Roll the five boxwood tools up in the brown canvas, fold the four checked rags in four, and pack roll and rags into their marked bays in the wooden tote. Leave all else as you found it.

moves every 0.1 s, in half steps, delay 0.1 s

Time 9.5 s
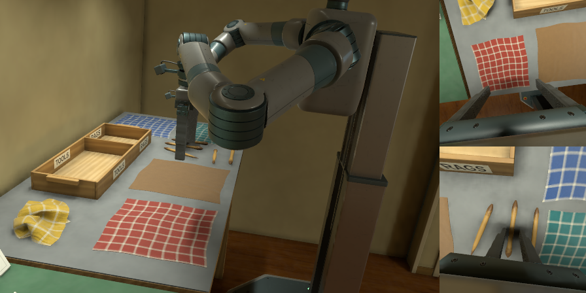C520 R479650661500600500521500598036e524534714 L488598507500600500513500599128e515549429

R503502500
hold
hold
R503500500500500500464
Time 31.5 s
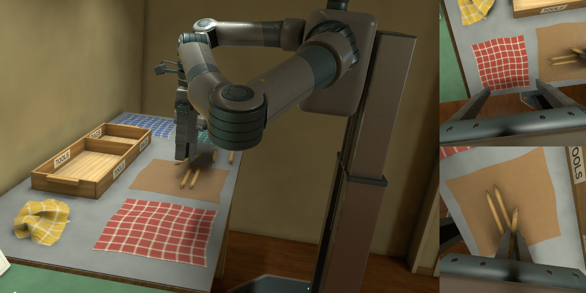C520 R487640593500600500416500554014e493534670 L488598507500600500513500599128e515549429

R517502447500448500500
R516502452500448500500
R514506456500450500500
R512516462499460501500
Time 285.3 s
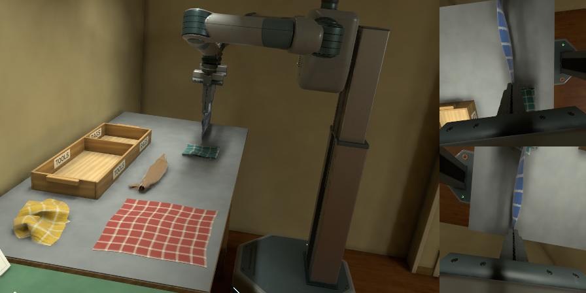C520 R501616740500600500400500508003e547525807 L497616684499600500600501493002e486523604

R466480498500452500500 L553482511500452500500
R463490498501448501500 L557492513500450500500
R462496497501448501500 L560496515500448500500
R460498495501446501500 L560498518501448499500
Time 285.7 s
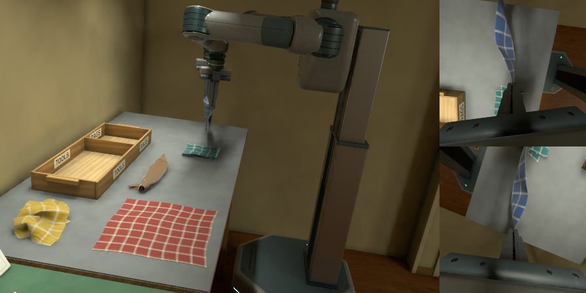C520 R495613740500600500401500483003e545523806 L505613686499600500599501516002e486521606

R460498490501448501500 L557498521501446499500e504508537
R460498487500446500500e468496475 L556498525501446499500e505504544
R461498483500448500500e468494472 L552498530500446500500e503506547
R461496483500446500500 L549498533500446500500e507510548
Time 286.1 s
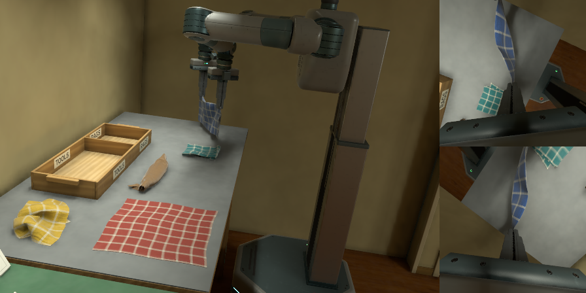C520 R490613739500600500408500460003e541523803 L512613689500600500592500540002e486521612

R464498480500448503500 L548500534500448500500e507512551
R465498475500446503500 L546500536500448500500
R468498472500448503500 L543498539500448500500
R468498470500446500500 L542498543501446499500
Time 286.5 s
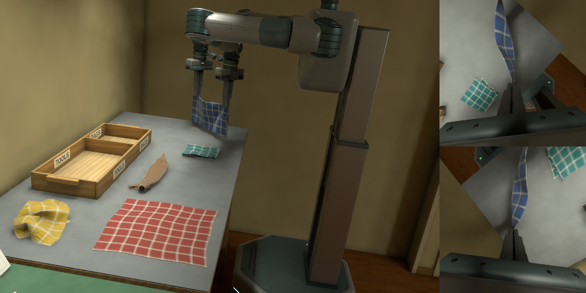C520 R484613737500600500422500437002e537522799 L519613694500600500578501563002e488522619

R472498468500448500500 L539498546501446499500
R474498467500446500500 L535498547501446499500
R478498465500446500500 L532498550500446500500
R481496462500446500500 L527498553500446500500
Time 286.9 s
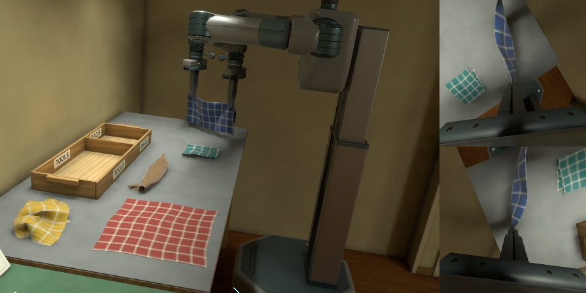C520 R479613732500600500446500416002e532522795 L525613702500600500554500584002e489524627

R483496462500448500500e470500468 L527498556501448501500
R485498461500448500500e470500468 L524498556501448501500
R486498462500452500500e475500471 L524498550501452501500
R489498468501458501500e477500472 L521498545501458501500
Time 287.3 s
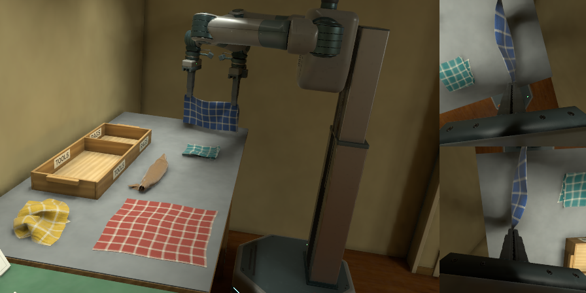C520 R476613726500600500471500404002e528522790 L529613710500600500529500596002e492526636

R492498476500470503500 L516498529500470500500
hold
hold
R501498496500498500500
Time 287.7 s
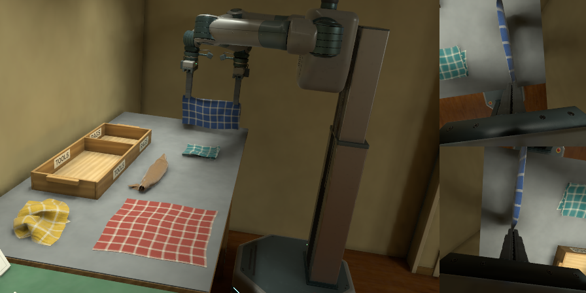C520 R475613723500600500486500401002e526522787 L531613715500600499514501599002e494527641

hold
hold
hold
hold
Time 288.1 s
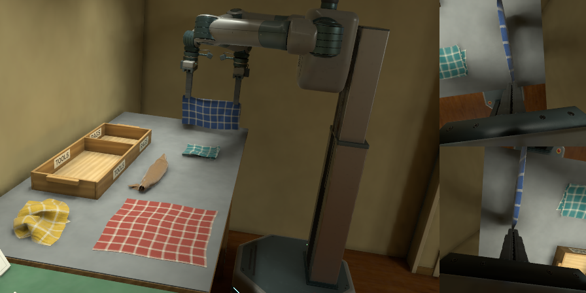C520 R475613723500600500486500401002e526522787 L531613715500600500513500599002e494527642

hold
hold
hold
hold
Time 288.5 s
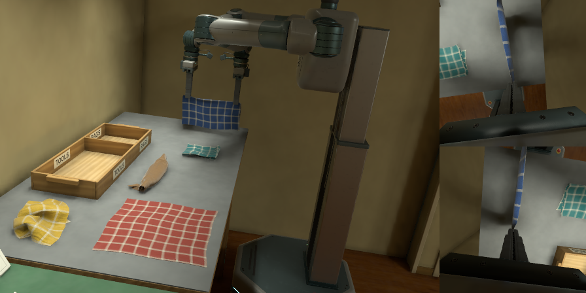C520 R475613723500600500486500401002e525522787 L531613715500600499513500599002e494527642

hold
hold
hold
hold
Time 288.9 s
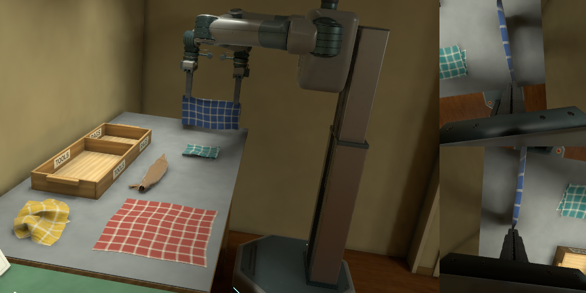C520 R475613723500600500486500401002e525522787 L531613715500600499513500599002e494527642

hold
R501514496 L501514496
R500530489 L501532490
R499550477507500498500 L498552476507500498500
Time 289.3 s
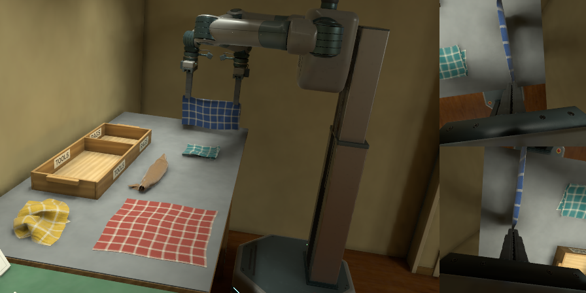C520 R475613723500600500486500401002e525522787 L531613715500600500513500599002e494527642

R496560463513500498500 L496562463514500500500
R494566448523500497500 L494566448523500497500
R493566435530500498500 L493566435528500496500e472558382
R493566429534498496500 L493566429532500495500e474560365
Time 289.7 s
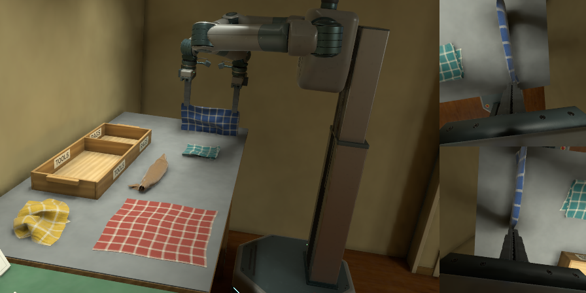C520 R474623718502600506486506401002e521527781 L530623710501600506514494599002e492534635

R494564428535498498500 L494566428535500495500
R493564429535500498500e437540349 L495564429535500495500
R494564428535500498500e447544344 L495564429535500495500
R493564427535500498500e456548340 L495562427535500495500
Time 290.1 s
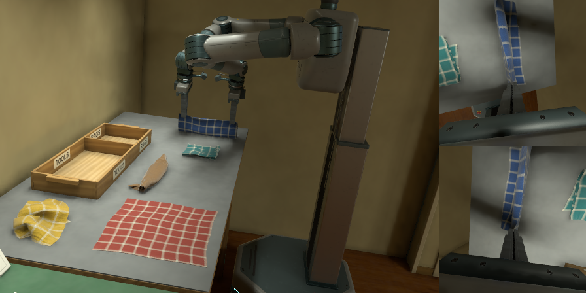C520 R472633708504597524487524404002e510532761 L529633700503597524513476596002e489543615

R493560427534500496500 L494562425535500495500
R493552429534500496500 L494554428534500496500
R493544435531500496500 L494546434532500495500
R493536438530498498500 L496536438531500496500
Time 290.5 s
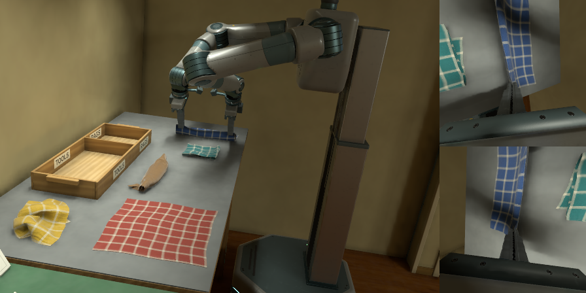C520 R471642698506592539487539409002e504539737 L527642690506592539512461591002e491555590

R494530442528498499500 L496532441528500496500
R496524446527498498500 L496526446525500497500e543524389
R497520453523500499500 L497522453523500497500e537514409
R498512468516500498500 L499514469516500498500
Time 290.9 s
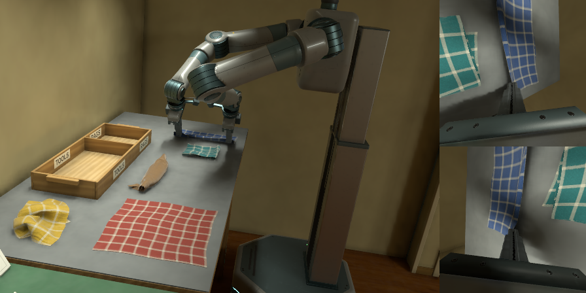C520 R470648688508584554489554417002e504547716 L526647680508584554511446583002e498562570

hold
hold
hold
hold
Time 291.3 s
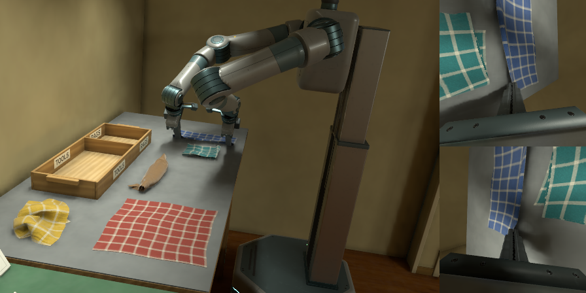C520 R469649685508581558489559420002e506551706 L526649677508581558511441580002e502563562

hold
R503498500
hold
R503498503
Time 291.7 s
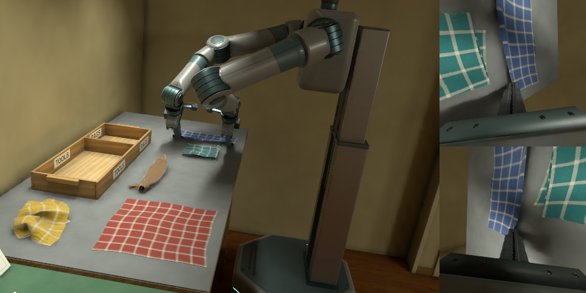C520 R469649685508581558489559420002e506551706 L526649677508581558511441580002e502563562

R503498506 L504500504
hold
hold
L503498503
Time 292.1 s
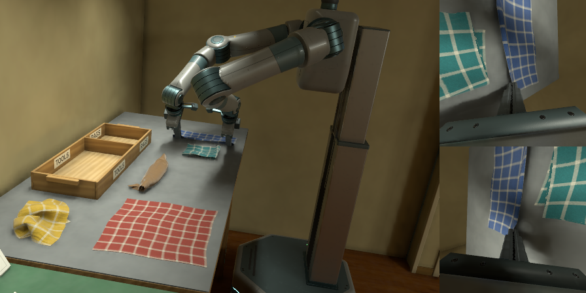C520 R469649685508581558489559420002e506551706 L526649677508581558511441580002e502563562

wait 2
R503494497500500500514 L501494496500500500514
R501486490499500501520 L501486490499500501520
R499468477493500502500 L498468476493500502500
R498450468486500503505 L496450466484500502505
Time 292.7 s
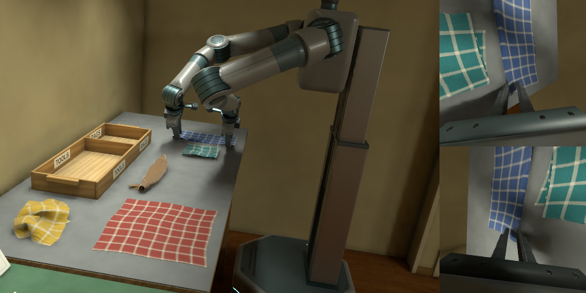C520 R469648685508581558489559420022e506551706 L526648677508581558511441580022e502563562

R501438476479506505500e484446546 L493438463477506503500
R507438493473514505504e482442571 L492436468473514505504
R512442517470524508500 L492444473470524508500
R517450538469534509504 L490452479471534511504e447376571
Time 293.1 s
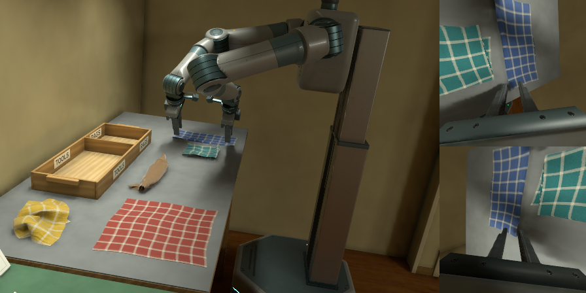C520 R469641681508586551486551415031e504544711 L525641672508586551514449585031e498553562

R521454550471540511500 L488458483469540512500
R524456559471542511504 L488460486469542512504
R528460563471544511500 L486462489468542511500
R530462562471544511500 L483464492471544511500
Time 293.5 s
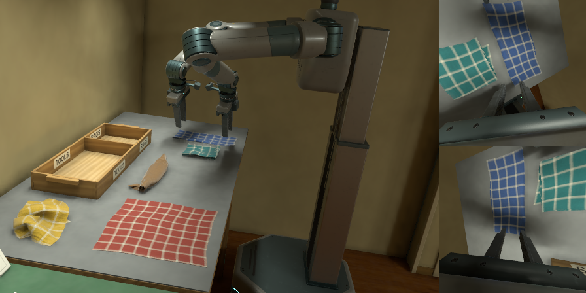C520 R472633688511594533465535413039e503537731 L522633669511594533535465587039e490536573

R534468560472546509500 L479468496472544512500
R537472557476546510500 L476474499479546513500
R538478553479548510500 L475478501483548515500
R539482551482548510500 L472482504488548516500e496446557
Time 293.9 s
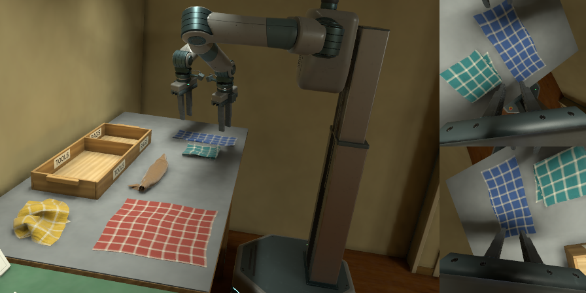C520 R476629697511598517444520420039e507534753 L519629668511598518556479580039e487522586

R542486548485550510500 L470486505490550516500e499452557
R545488546485550510500 L468488508490550516500e500458555
R548492543486552509500 L466492509492550517500
R548492540486552509500e553502586 L465492514492550517500
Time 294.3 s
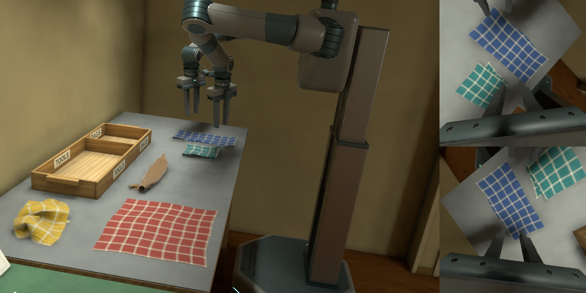C520 R481627703508599507426511433039e514533770 L515627669507599511574488566039e486514595

R546496536486552509500e554502582 L466496515492550517500
R546498533486550509500 L465498516493550516500
R546502527487550507500 L465502519499550513500
R546504521489552503500 L464504524503550508500
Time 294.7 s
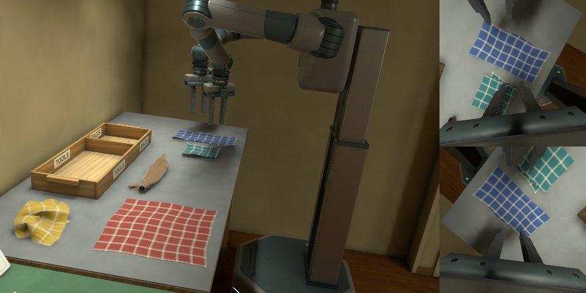C520 R489626710503600497409502458039e523533783 L509627671500600506591498542039e487510602

R544506514489552500500 L464508526507552504500
R543510510490552499500 L464510529509552503500
R544512506491552497500 L465514531509552503500e499510507
R544514503491552497500 L467514532509552503500
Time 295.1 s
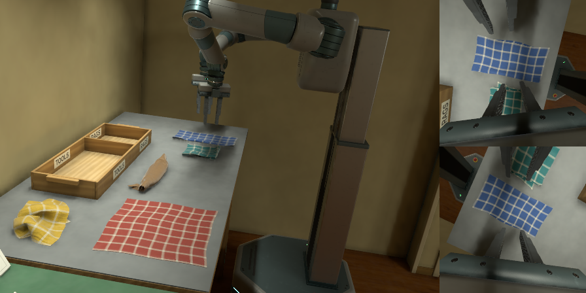C520 R495628713501600491401499484039e530536791 L503628676499600509599499516039e487510604

R540514502493548499500 L470514532509548503500
R534512502493542499500 L475512526507542501500
R524508498496530499500 L483508517507530501500
hold
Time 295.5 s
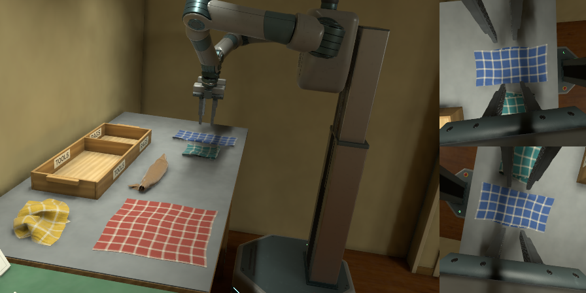C520 R501630713499599487400500509039e535539796 L499630680501599512600500492039e487511605

hold
R504500498500502500500
hold
R503498500
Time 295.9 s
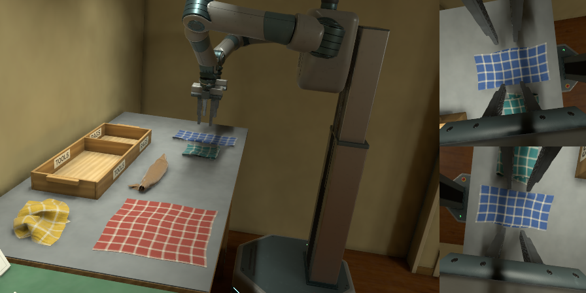C520 R502630713498599486401500514039e537540797 L498631681502599514599500486039e486512605

L501498499
L501498499
R501498496
R500498494
hold
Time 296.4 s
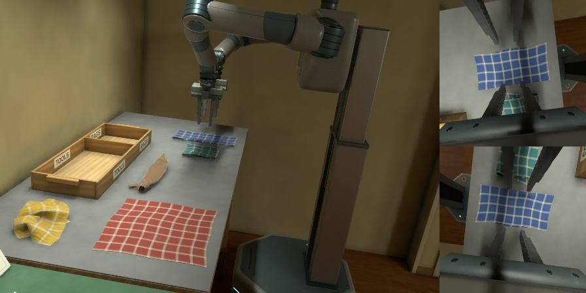C520 R502630713498599486401500514039e537540797 L498631681502599514599500487039e486512605

hold
hold
hold
R501518487503500500500 L503518497497500500500e499528504
R501540479506500500503e475522471 L503540497494500500503e496556504
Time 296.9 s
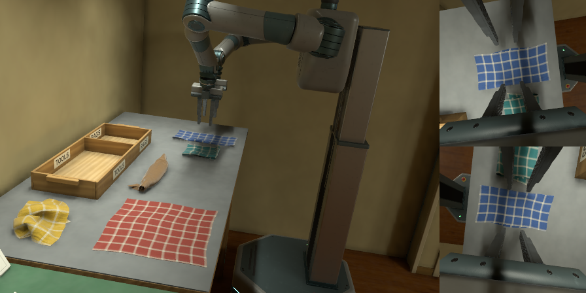C520 R502630713498599486401500514039e537540797 L498631681502599514599500487039e486512605

R499566469508500500500e463536454 L504566496492500500500e498576514
R498578465508500500500 L504580496490500502500
R501582470 L504584496
R502576480506500500500 L504576498e503578514
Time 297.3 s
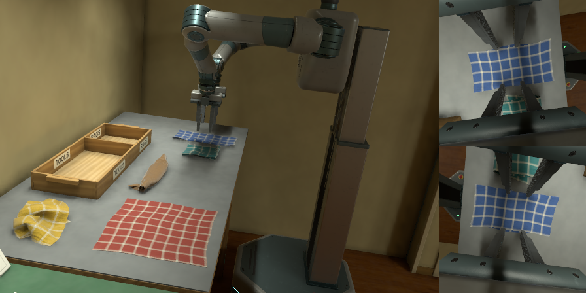C520 R501638710499599489401500514042e532545792 L498638681502599510599500487042e486521606

R501560490 L504560498e504574498
R503546494 L501546499e504564490
R503532497 L501532496e504550493
R503522497 L500524497e503532497
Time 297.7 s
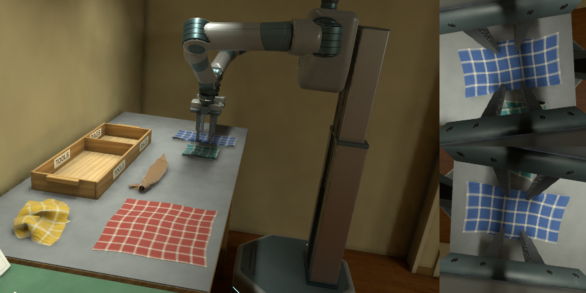C520 R502649707499600492401500514042e530551787 L498650681501600508599500487042e486531608

L501512499
hold
hold
R499502499500500500494 L501504499500500500494
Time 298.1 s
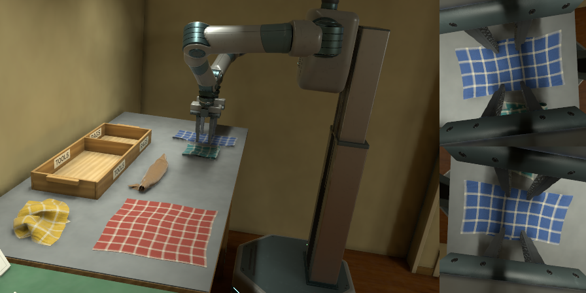C520 R502651707499600492401500514042e530552786 L498651681501600508599500487042e487535607

R499502499500500500490 L500504500500500500490
R497502500 L497504500
R497502500500500500493 L497504500500500500493
R496502499 L496504499
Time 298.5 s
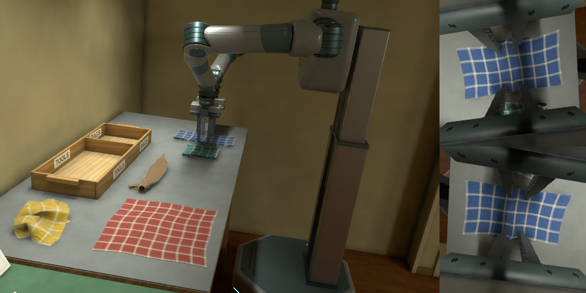C520 R501651707499600492401500514033e530552786 L498651681501600508599500486032e487535607

R496502499500500500494 L496504499501500501495
R496502499 L496504499
R497502500500500500495 L496504499501500501494
R496502502 L496504499
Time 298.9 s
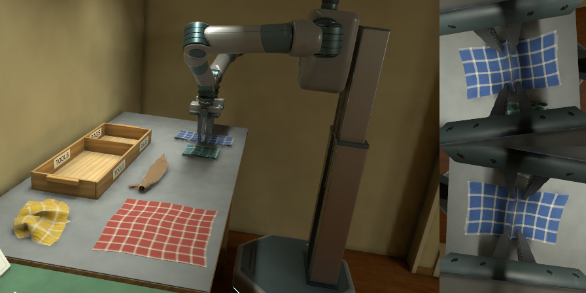C520 R501651707499600492401500514021e530552786 L497651681501600508599500486021e487535607

R496502502500500500494 L496504499500500500495
L494504500
R497502500500500500497 L494504500500500500497
R497502500 L494504500
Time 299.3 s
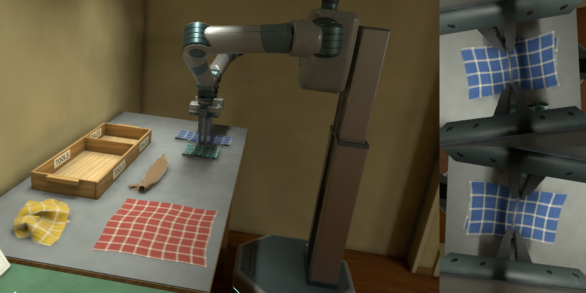C520 R500651707499600492401500513005e530552786 L496651681501600508599500486007e487535607

R494502500500500500495 L496504499
L496504499
L496504499
R497502500
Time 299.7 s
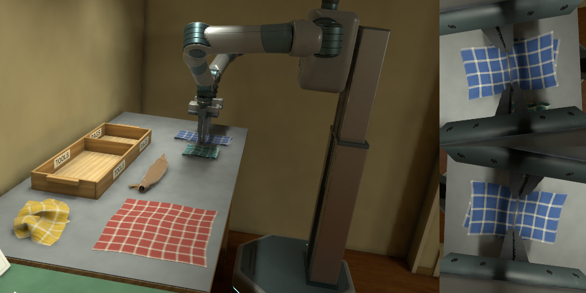C520 R499651707499600492401500513003e530552786 L496651681501600508599500486007e487535607

hold
hold
hold
hold
R503502500500500500514
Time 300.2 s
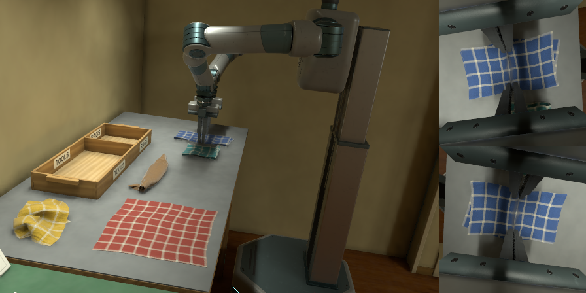C520 R499651708499600492401500513003e530552786 L495651681502600508599500486007e487535607

R506502500500500500537
R507502498
R510500498497500500512
R510494501487500502500
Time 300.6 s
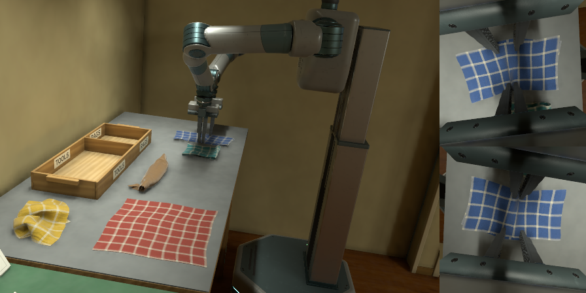C520 R499651708499600492401500513043e530552786 L495651681502600508599500486007e487535607

R510486507475500503500
R506490511475500503500
R505496515
R503504508
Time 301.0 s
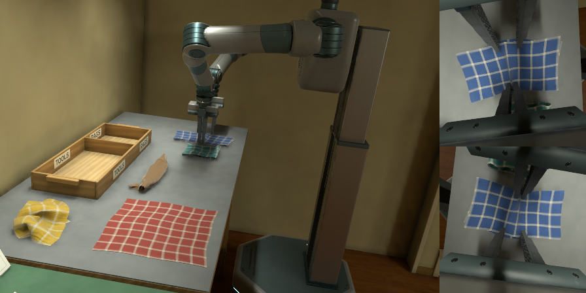C520 R500650709498598482401500513044e535552791 L495651682501600508599500486007e487535607

R502508504
hold
hold
hold
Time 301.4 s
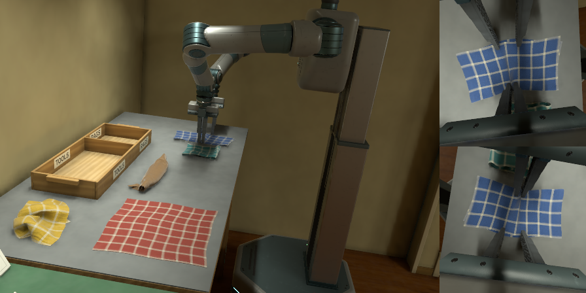C520 R500651710497598479401500513044e537553794 L495651681501600508599500486007e487535607

R500502500500500500490
R499502499500500500490
R497502500500500500495
R496502499500500500490
R496502499500500500492
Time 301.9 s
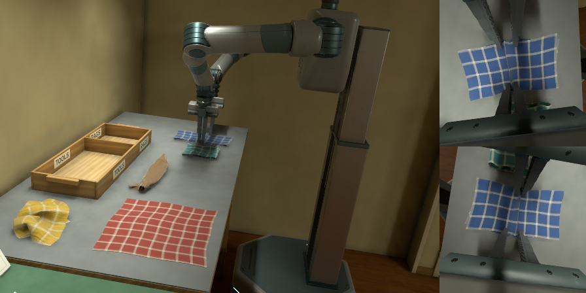C520 R500651710497598479401500513029e538553794 L495651681501600508599500486007e487535607

R496502499501500501490
hold
R497502500501502501494
R497502500
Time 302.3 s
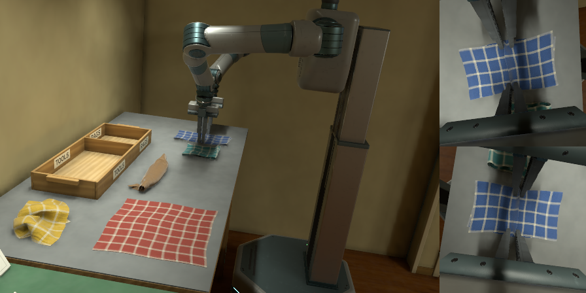C520 R499651710497598479401500513014e537553794 L495651681501600508599500486007e487535607

R497502500500500500495
R497502500
R497502500501500499500
hold
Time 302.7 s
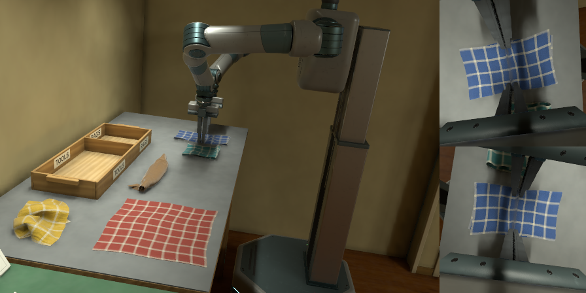C520 R499651710497598479401500513003e537553794 L495651682501600508599500486007e487535607

hold
hold
hold
R500486500 L500488497
R500468500 L500470497
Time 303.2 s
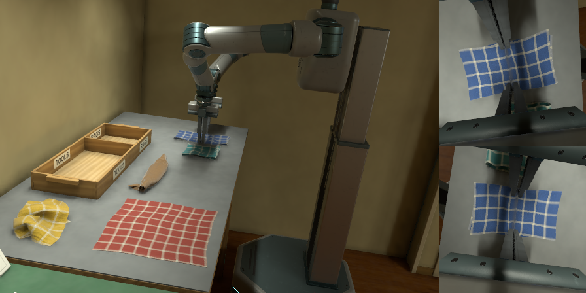C520 R498651710497598479401500514003e537553793 L495651682501600508599500486007e487535607

R500448500 L501450499
R501432499e495460509 L501432499501500501495
R503420497e495452511 L503422497
R501414499 L500414497
